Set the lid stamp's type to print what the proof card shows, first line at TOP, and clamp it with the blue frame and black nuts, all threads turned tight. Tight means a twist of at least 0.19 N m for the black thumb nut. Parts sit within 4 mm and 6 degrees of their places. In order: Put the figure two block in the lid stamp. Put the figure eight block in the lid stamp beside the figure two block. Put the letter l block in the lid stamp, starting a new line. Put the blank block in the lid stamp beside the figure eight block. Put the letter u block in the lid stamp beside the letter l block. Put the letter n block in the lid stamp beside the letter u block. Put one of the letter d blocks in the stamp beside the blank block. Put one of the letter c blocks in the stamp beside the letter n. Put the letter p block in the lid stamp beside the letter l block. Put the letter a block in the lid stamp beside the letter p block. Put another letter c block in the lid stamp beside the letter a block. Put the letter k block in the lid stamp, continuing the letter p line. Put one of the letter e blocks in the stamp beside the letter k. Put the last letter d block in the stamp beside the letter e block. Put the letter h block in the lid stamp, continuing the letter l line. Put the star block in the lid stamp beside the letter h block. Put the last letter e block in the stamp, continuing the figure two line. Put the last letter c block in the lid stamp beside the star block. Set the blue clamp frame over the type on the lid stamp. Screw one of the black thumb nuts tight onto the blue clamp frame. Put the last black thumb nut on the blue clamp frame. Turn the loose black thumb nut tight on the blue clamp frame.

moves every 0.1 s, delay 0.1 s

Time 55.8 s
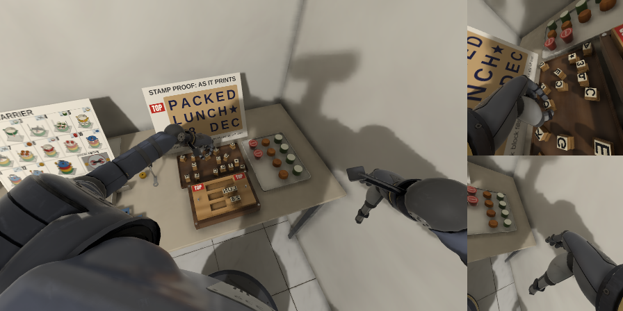C553 R584613302500600500549500587096t515488623i521606624m504606625r487607622l472604602e627588224 L471671381500600500427500431011t515472624i515435625m506456574r490460566l479461559e410609301 E529552

L500498500t500496500i500505500
L500490500t500498499i500503499
L500479499500501500500t501494498i501507497m500500498r500500499l500500499
L502463494500506499500t501490497i502511496m500500497r500500497l500500497
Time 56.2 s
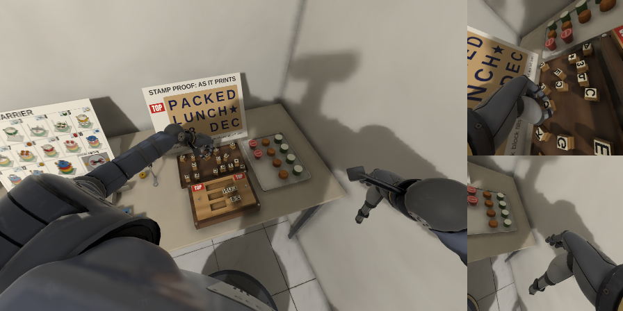C553 R584613302500600500549500587096t515488623i521606624m504606625r487607622l472604602e627588224 L471669381500600500427500431007t515469625i516439626m506456574r490460566l479461559e409608301 E529552

L504453486500513499500t501489497l501500497
L508459474501524499500m500500497r500500497
L511471463501534498500t501489497i501509497m500500497r500500497l501499498
L513484459500539498500m500500497l500500498
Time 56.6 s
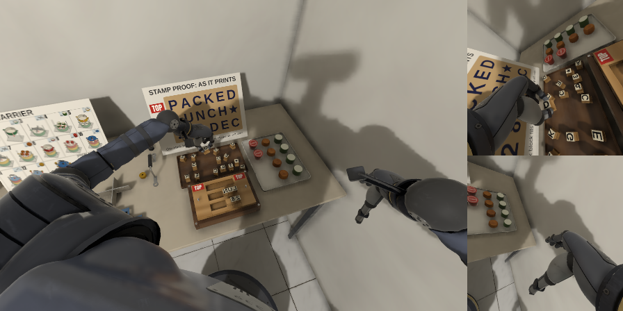C553 R584613302500600500549500587096t515488623i521606624m504606625r487607622l472604602e627588224 L473653375501600501415501447005t515469624i516440625m506456571r490460563l479461557e402600303 E529552

L514492459500540497500m500500497r500500497l500500498
L514497459499540497500m500500497l500500498
L514499458499540497500m500500497r500499497l500499498
L515501458499540497500
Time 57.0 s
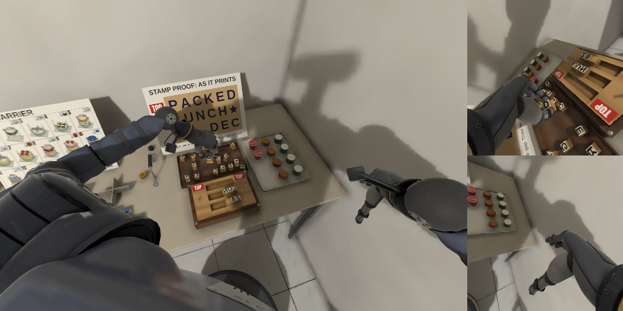C553 R584613302500600500549500587096t515488623i521606624m504606625r487607622l472604602e627588224 L479648358504600500400504501006t515469624i516440625m506456567r490460559l479461554e400596304 E529552

L515501458499540497500m500500497l500499498
L514501459498540498500r500499498
L514502459498540498500
L515503459498540498500
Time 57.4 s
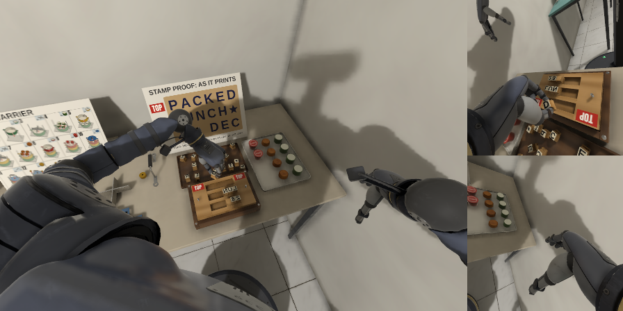C553 R584613302500600500549500587096t515488623i521606624m504606625r487607622l472604602e627588225 L485648340507600496418508556006t515469624i516440625m506456564r490459557l478459552e406600307 E529552

L515504460497538499500m500499499r499498499l500499499
L512506467498532499500
L509507476498524499500
L504505486499513500500
